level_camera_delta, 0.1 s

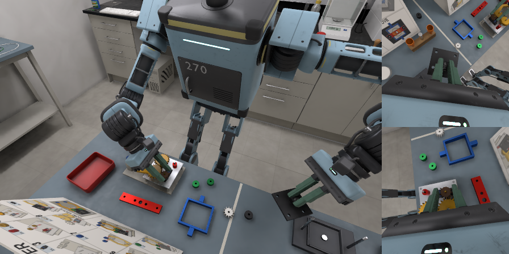R -85 557 358, 57 78 -26, -41 0 -91, 32. L 262 463 227, -61 77 -16, -24 1 97, 13. Base. Camera 618, 0 70 72, 100 -1 0

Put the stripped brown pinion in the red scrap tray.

R499481500500503500468 L500500500500500500487 B500500500
